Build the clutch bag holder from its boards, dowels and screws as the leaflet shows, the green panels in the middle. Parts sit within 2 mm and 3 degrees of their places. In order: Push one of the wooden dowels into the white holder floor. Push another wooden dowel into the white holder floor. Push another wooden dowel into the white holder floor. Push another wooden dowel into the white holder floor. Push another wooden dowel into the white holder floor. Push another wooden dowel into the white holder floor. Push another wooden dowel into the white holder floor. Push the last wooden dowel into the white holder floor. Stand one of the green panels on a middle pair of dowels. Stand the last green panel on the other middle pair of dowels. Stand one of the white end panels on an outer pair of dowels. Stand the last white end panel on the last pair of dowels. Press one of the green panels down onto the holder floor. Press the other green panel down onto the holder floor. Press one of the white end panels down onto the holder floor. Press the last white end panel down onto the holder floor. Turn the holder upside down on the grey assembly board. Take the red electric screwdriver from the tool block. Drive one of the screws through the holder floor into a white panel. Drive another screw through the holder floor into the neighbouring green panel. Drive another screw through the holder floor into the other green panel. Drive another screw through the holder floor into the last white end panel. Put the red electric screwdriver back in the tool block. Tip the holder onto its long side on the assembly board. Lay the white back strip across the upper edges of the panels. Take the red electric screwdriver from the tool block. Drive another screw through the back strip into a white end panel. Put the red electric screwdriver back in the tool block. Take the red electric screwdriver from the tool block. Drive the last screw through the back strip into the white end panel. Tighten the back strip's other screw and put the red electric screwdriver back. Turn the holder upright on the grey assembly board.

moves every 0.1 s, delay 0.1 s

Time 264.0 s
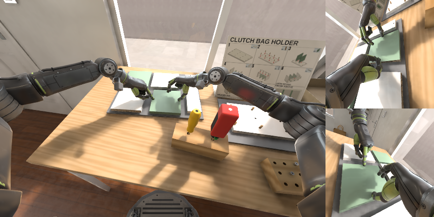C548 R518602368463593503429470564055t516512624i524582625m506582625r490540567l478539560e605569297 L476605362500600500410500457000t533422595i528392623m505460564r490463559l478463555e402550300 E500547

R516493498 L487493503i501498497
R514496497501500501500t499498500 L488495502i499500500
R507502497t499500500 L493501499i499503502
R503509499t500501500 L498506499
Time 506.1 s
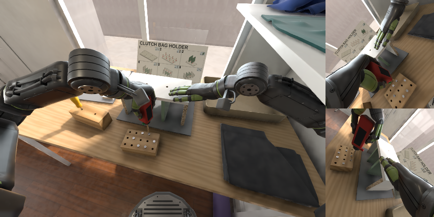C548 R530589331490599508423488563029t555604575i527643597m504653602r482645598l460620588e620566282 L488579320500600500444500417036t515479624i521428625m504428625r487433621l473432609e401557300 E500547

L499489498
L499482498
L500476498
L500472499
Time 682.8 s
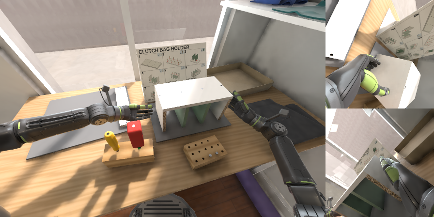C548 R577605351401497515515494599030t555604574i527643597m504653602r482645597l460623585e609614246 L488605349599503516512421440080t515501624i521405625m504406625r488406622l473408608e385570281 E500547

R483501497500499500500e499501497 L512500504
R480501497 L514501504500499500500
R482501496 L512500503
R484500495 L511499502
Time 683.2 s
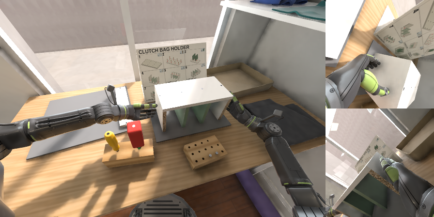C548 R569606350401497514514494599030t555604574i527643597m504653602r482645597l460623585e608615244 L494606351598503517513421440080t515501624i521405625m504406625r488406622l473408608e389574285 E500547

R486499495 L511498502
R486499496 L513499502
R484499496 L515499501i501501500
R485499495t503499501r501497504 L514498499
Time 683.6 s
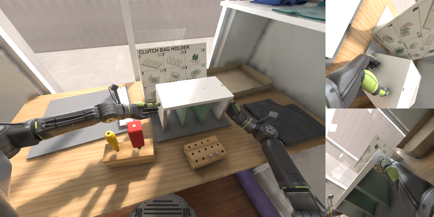C548 R567606350402497518518494598033t555604573i526647592m504657597r482648593l460624584e607616243 L496606353598504519515421440080t516501624i521406625m504406625r488406622l473408608e391575286 E500547

Rm501495506r501496505l500498502 Lm501499500
Rt500499503i501495506r501495506 L513497498t499498501m501498501
Rm501494507l500497503
Rt499498504i501494507r502494507
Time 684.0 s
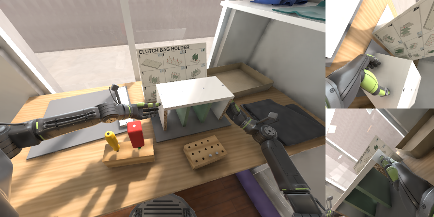C548 R567606350402497520520494598032t556605572i526647592m504657597r482648593l460625583e607616242 L496606353598503519514421441081t516502624i521406625m504407625r488406622l473408608e391576286 E500547

R486498495t499498504i501494508m501494508r502493508 L513496498t499497500m500498501
R485492495499493499500i501493508m501493508r502493508l500497503 L513491498499502499500t498497500
R484486494497493498500t499498504i501492509m501492509r502492509l500497503 L514486498497502498500
R483481494495492498500t500497504i502491509m502491510 L514484499495502497500m500499501
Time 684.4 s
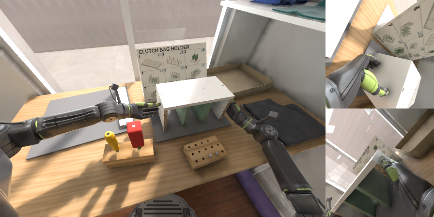C548 R567604350402498521521498598031t554605573i526646594m503656598r481647594l459624583e609614240 L496605352598503518513419443080t512500624i521405625m503404625r488406622l473408608e391574286 E500547

R482480494492491497500t501497504i502491509l501496505 L513484499493501497500t502499501
R481477494489491496500m503491510r503491510l502495506 L512484498489500496500t504500501i500501501
R481475495486491495500i503492509m503491511 L512483498486500495500m502502501
R480475496484491495500m503490511r503490510l502497504 L512483499485500495500t506502500m502503501
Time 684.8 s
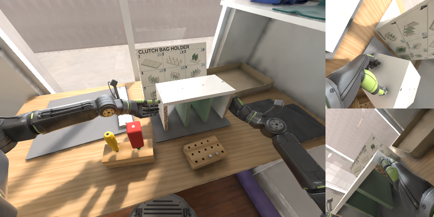C548 R567597351402505520521515597031t554604575i526645594m503656599r481647594l459624583e622599242 L496601352598501518509409458079t511498625i521404626m503402625r488406622l473408608e390570288 E500547

R481475496484491495500t502498503i503492509m503489512r503490511l502497505 L512484500484499495500t505498500i500503500m502502500
R481476497483491496500i503491510 L513485500483499495500t504489500i500508500m501504500
R481477498483492497500i503490510m504489512r504490511l502496505 L513486500483499495500t504480500i500513500m501508500
R480479499483492497500t501497503i503490511r504489512l502494507 L513488500483499495500t504488501i500509501
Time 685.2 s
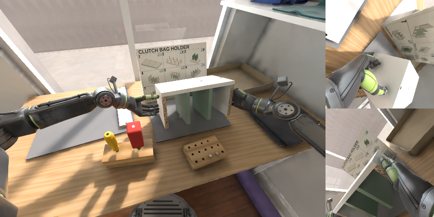C548 R566591352403515517522536591032t555604575i526645595m503656599r481647595l460624584e630583247 L495598352598499520503402480075t511494624i521407625m504403625r488406622l473408608e391569288 E500547

R480480500483492497500t503497503m504487513r504488513l502494507 L513492499482499495500t503495501i500503501m500505501
R480481502483492498500t502498502i503489511l502495505 L513495497481500496500t502501501i499499501m500501501
R479483503483492499500t502498501i503490510r503488512l502494505 L513496497482500496500t501503501i499497500
R478485503483492500500t502499500i503490510m503487512r503489511l502495504 L513497498482500496500t500505500i499496499m500499500
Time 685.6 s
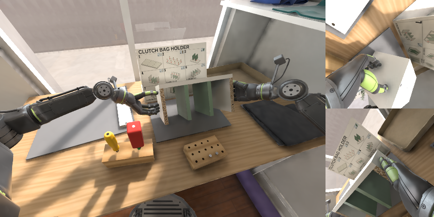C548 R566585355404527512526558577031t555603576i526644596m504654601r482646597l460622586e630576256 L495596352597498523496400507066t515491625i521412627m504408625r488406622l473408608e392569290 E500547

R478486504483492501500i503490510m503487513l501498502 L513497498482500495500t500505500
R477487505484493501500t501500500r503489511l501497503 L513498497482500495500t499506500i500498500
R477489505484493502500 L512499498482500496500t499507500m500498501
R478492505483493502500t501500500l501497503 L512499498482500496500i500499500
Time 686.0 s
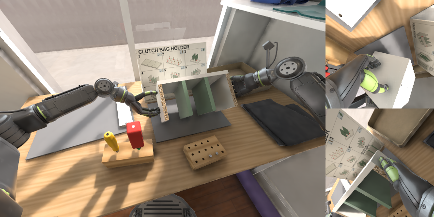C548 R564583359407536502531577556031t556603576i527644596m504655601r483646597l461622586e623574273 L495598352596498526488408537068t516491625i521408626m505409624r488406622l473407608e395572291 E500547

R478494506483494502500t500500499m503486514 L513500498483500496500
R478495506484495503500t501500499i502489511l500497503 L513501498483500496500t499508499
R478497506485495504500m502485514r502488511 L513501499484500497500e515501512
R478498506486495504500t499501500 L513501499485500497500i500499500
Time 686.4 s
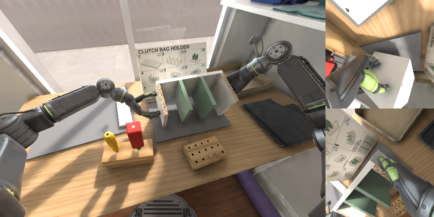C548 R563585362409541493535586537032t557603575i527644596m505655600r483646597l461622586e617571283 L495601352596500528483420557069t518492625i521407626m505409624r488406622l473407608e398575292 E500547

R478499505487496504500t498501500l499497504 L513501499486500497500t497507500
R479499504488497505500r502488512 L513501498488500496500
R480499502490497505500t501500500i501488511m502484515l498498502 L514500498491500497500
R480497501493497506500t501500500r501487512l498498502 L513498499493500498500
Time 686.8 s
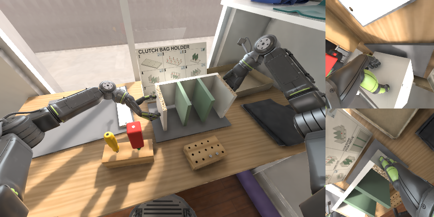C548 R562587366411543484540590520031t556604575i528644596m505655600r483645597l461622586e608567293 L495605351596502529480434572069t519493625i521406626m506410624r488406622l473407608e400576294 E500547

R480497499496498507500r501487512l498499501 L513496499496501498500
R481499498i501488512m501483516 L514499499498501498500
R482502497500498508500t499501500 L515502499
R483503496r500487513 L515502499
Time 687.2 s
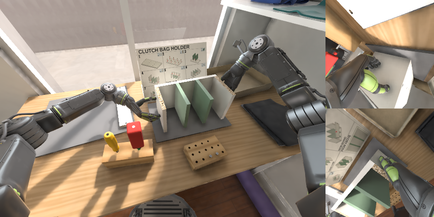C548 R561590367412544481541590515031t557603574i528644596m505655600r483645597l460622586e604565297 L495607351596503529479439576070t518494625i521406626m506411623r488406622l473407608e401578294 E500547

R482501496i500487512l499499501 L514502500
R482498496t501500500m501482516l499499500
Rt499500500i500487512m500482516 L512499500
R481495497
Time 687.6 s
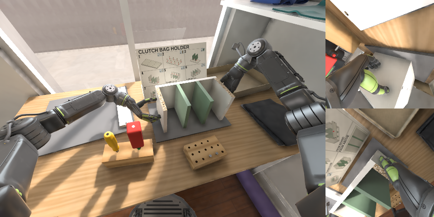C548 R562593367412544482542590516030t557604574i528644596m505654601r483645597l460622585e604567297 L495609351596503528480439577072t515497625i520407626m504413623r488406622l473407608e402579295 E500547

Rt497501501i499487512l499499501
Rt500500501r499487512l499498502
Rm500482516l500498502
R481495496t499500500i499487513l500499502
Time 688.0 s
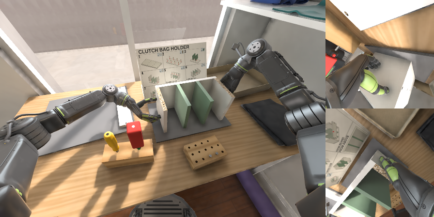C548 R562593367412544482542589516030t556604575i527643597m505653602r483645598l459622586e604567297 L495609351596503528480439577072t514497625i520407626m504413623r488406622l473407608e403579295 E500547

R482496496l500499502 L511497500
R490495498t500499500l500500501 L505496499
R499492499t501499500l501500500 L498495497
R506491498505499509500t501500500l501501499 L491492495503499499500
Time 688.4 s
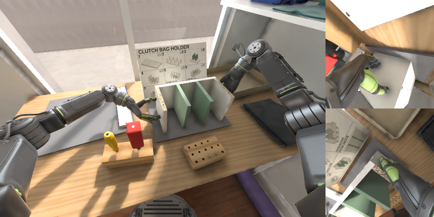C548 R563593367411542481539591516025t555604574i527638603m504648607r482639603l460622587e604567297 L494608351596503528480439577074t515498625i521406626m504411624r488406622l473407608e401579294 E500547

R512492494511499509500i500493506r500491507l501500500e519506484 L484487494506499500500
R516495490517500509500i500498501m500494505r500495504l500499500e529512472 L481482495511500502500t500502500i500499500m500497501
R516497488520500507500i500509491m500500501r500507494 L480478496515502503500t500504500i500497500m500497500r500497500l499496498
R513498489518500503500i500511489m500512491r500511490l499503496 L483477496517507504500
